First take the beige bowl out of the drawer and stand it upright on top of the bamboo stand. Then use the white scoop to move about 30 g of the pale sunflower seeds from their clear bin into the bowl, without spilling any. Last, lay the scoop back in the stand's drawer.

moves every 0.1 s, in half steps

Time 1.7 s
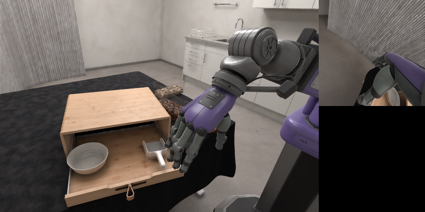C528 R528565319500600500419500441093t515490622i521603619m504605623r487605619l472601598e570523347

R501498502
R501504502
R501514502e500516500
R498528501e500530500
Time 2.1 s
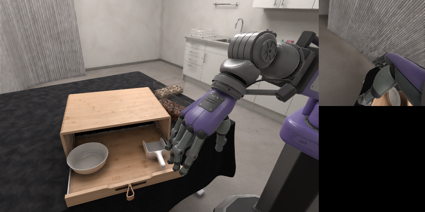C528 R528568319500600500419500441093t515490622i521603619m504605623r487605619l472601598e570524347

R498542501e498542501
R501552502e503550500
R501550502e501550502
R501546502e501546502
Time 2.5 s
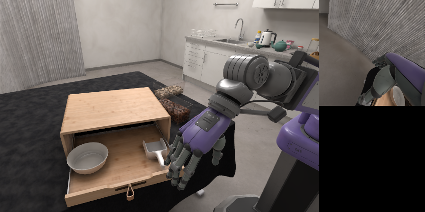C528 R528578319500600500419500441093t515490622i521603619m504605623r487605619l472601598e570534347

R500540500e500542500
R500542500e500544500
R501546502e501546502
R500542503e501544502
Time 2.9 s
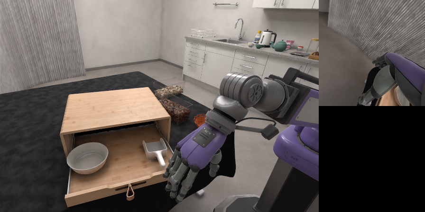C528 R528588319500600500419500441093t515490622i521603619m504605623r487605619l472601598e570544347

R500542503e500544500
R501540502e500542500
R501528502e500532500
R500512500
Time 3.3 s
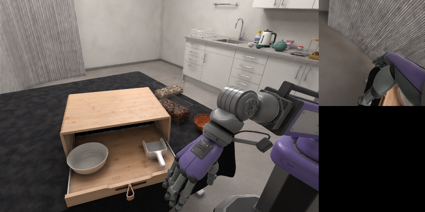C528 R528595319500600500419500441093t515490622i521603619m504605623r487605619l472601598e570552347

hold
hold
hold
hold
R483504511498508501500t500501500i500499500m500499500r500499500l500499500
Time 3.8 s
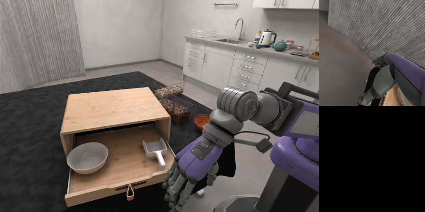C528 R528595319500600500419500441093t515490622i521603619m504605623r487605619l472601598e570553347

R464510523497516505500t500504500i500496501m500496500r500496500l500497502
R445518533495524507500t500508500i500493502m500492500r500492500l500495503
R432522540495532509500t500510500i500491503m500490500r500490500l500493504
R425526546494536512500t500511500m500489500r500489500l501493503
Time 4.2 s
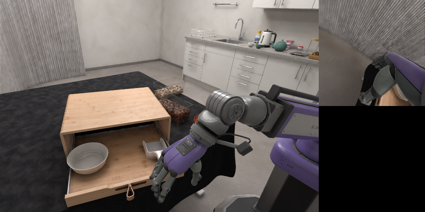C528 R517599325496600497411495455084t515498622i521597621m504598623r488597620l472596601e565556350

R426526548495536517500t500511500i500494501m500489500r500490500l501493503
R427526547495536517500t500511500i500494501m500489500r500489500l500492503
R430526547498536517500t500509500i500492501m500489500r500489500l500493503
R432526546498536517500t500507500i500490501m500489500r500489500l500492502
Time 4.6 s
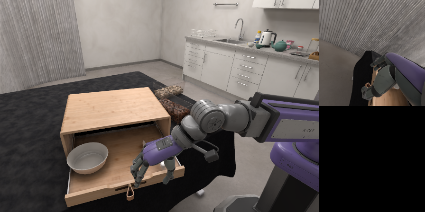C528 R501604334485599496403484480060t515511622i521588623m504584623r488584620l472587605e558564352

R432526546499538518500t500506500i500489500m500489500r500489500l500491502
R432526546501538517500t500505500i500489500m500495500r500495500l500490502
R430526544501536517500t500505500i500490500m500495500r500495500
R430528544504536518500t500506500i500495500m500496500r500497500l501495501
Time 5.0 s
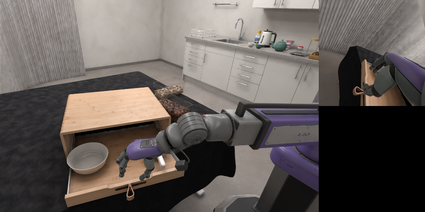C528 R485610344473596501404473507042t515517622i521575623m504574623r488575620l472576607e550572352

R430526544505538516500t500499500i500499500m500499500
R430526544505538516500t500505498i500495499m500496499
R430528544505536516500t500501500i500498500m500499500
R430526544507536515500t500505500
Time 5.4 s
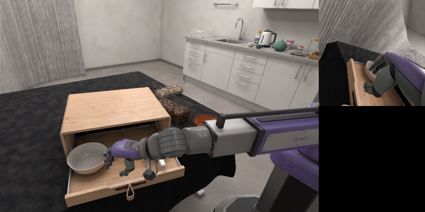C528 R470616354464593512412462530034t515521621i521570623m504570623r488572620l473574608e538580349

R431526541507536515500t501509499i500497500m500498500
R434526539508536514500t500501500i500501500m500501500
R440522537507532512500t499500500i500501500m500501500
R454516529507524509500t499497501
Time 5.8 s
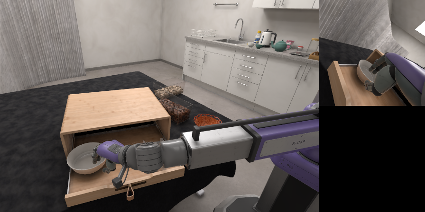C528 R456622363461589525426454549031t515525622i521570623m504571623r488572620l473573608e523589346

R468510520505518506500
R485504510
hold
R503498500501500502500
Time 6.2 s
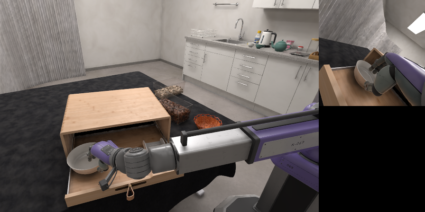C528 R451623366461587530431451553032t515524622i521571623m504571623r488572620l473573608e517592345

hold
R501498502
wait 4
R503496500
hold
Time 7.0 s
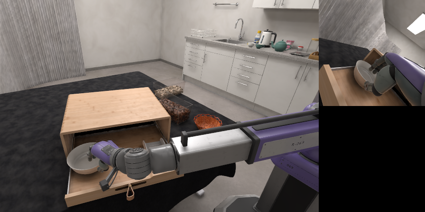C528 R452623366460587531432450553032t515524622i521571623m504571623r488572620l473573608e517592345

hold
hold
R495508504
R491520507
R486532511
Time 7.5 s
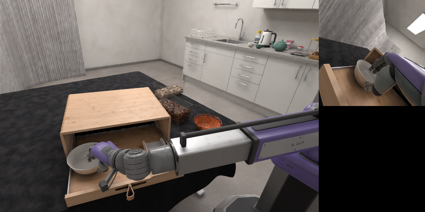C528 R451625366461587531432450553032t515524622i521571623m504571623r488572620l473573608e516594345

R483538511
R483540511
R486534511t500503500i500499500m500498500r500497500
R492522509t500506500i500495500m500495500r500494500l500497500
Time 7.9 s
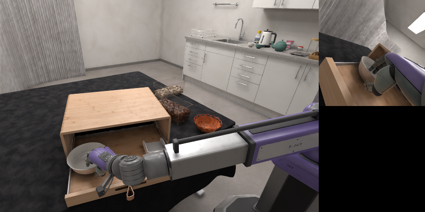C528 R447633369461587531432450553031t515524622i521571623m504571623r488571620l473573608e512601347

R497516505m500495500r500494500
R500508503t500505500i500495500m500495500r500494500l500497500
Rt500505500i500495500m500495500r500494500l500496500
Rt500505500i500495500m500495500r500494500l500496500
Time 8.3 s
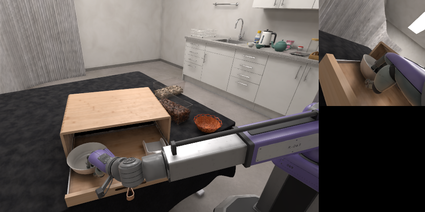C528 R446636369460587531432450553019t515531622i521565623m504564623r488563620l473570608e512603348

Rt500505500i500495499m500495500r500494500l500496500
Rt500504500i500496499m500495500r500494500l500496500
Rt500504500m500495500r500494500l500495500
Rt500505500m500495500r500494500l500495500
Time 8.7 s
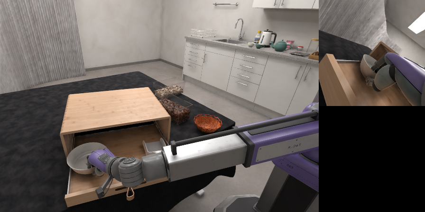C528 R446636369460587531432450553007t515536622i521559622m504558623r488556620l473564608e512603348

Rt500505500i500501501m500495500l500494500
Rt500500499m500495500l500494500
Rt500499499m500496500l500494499
Ri500498500l500495499
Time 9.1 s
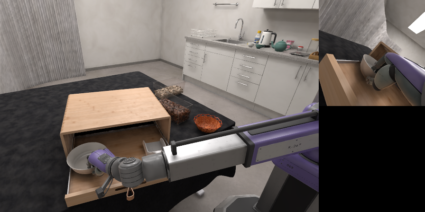C528 R446636369460587531432450553004t515537622i521560622m504553623r488552620l472557607e512603348

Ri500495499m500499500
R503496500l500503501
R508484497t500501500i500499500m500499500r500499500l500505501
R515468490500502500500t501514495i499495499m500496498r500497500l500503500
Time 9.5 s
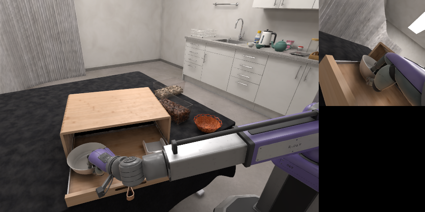C528 R447634369461587531432450553003t515536622i521558622m504551623r488551620l472559608e512602347

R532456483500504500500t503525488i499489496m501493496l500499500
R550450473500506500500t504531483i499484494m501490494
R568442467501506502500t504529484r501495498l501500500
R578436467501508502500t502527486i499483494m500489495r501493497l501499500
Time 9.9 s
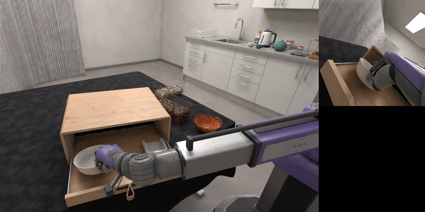C528 R458623363461586532434450556000t519542620i521557622m504551623r487551620l473558608e521593342

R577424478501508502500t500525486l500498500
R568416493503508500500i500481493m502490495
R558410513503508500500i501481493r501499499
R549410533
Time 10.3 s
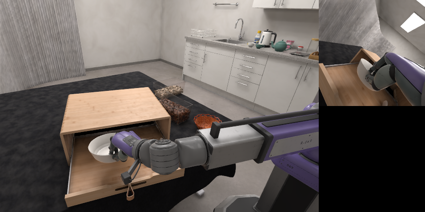C528 R472606363463586534437449559000t521542620i523557622m507549623r488549619l472555607e534580339

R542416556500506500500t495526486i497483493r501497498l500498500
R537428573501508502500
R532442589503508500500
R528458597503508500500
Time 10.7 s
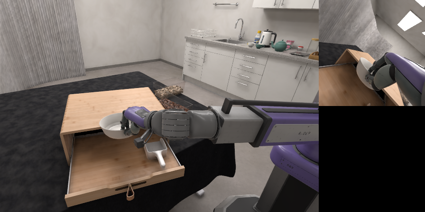C528 R480592378465586536440450562000t521541621i525556621m508550623r488550619l472554607e540567350

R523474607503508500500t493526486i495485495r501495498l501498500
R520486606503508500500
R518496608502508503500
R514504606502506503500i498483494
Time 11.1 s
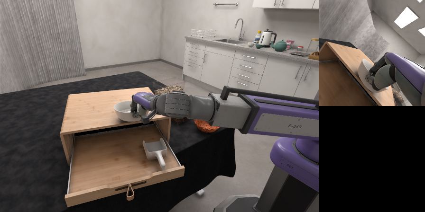C528 R483590402466586538444449565000t520541621i521557622m508549622r488547618l473552607e543565367

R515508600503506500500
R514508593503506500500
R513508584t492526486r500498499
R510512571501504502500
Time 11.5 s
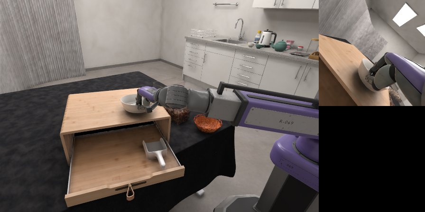C528 R486593421467586540446449566000t520541621i521556621m508549622r488547618l473552607e545567382

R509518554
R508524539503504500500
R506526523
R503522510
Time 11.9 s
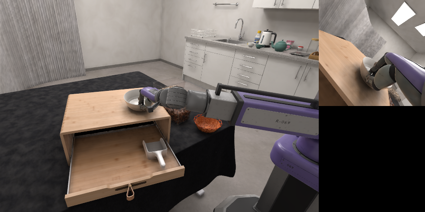C528 R487597428468585541447448567000t520541621i521555621m508548622r488546618l473552607e546571389

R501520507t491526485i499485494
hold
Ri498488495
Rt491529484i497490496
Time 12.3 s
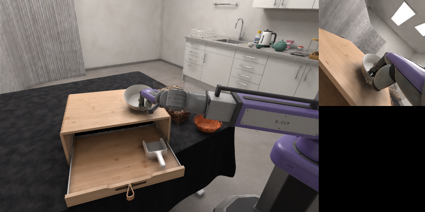C528 R487598428468585541447447567000t519539621i522553621m507548622r488546618l473552607e546572389

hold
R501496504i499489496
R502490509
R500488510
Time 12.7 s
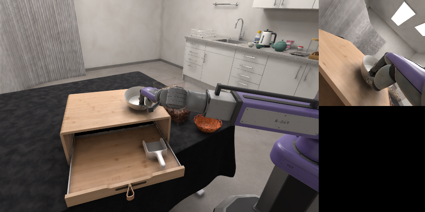C528 R487597429468585541447448567000t518540621i520554621m507548622r488547618l473552607e546571390

R500490510
R500492510t491528484i500487495m498491495
R501494507t497521490i500490496m498492495
R501496504t497507498i500496499m500497499r500499499
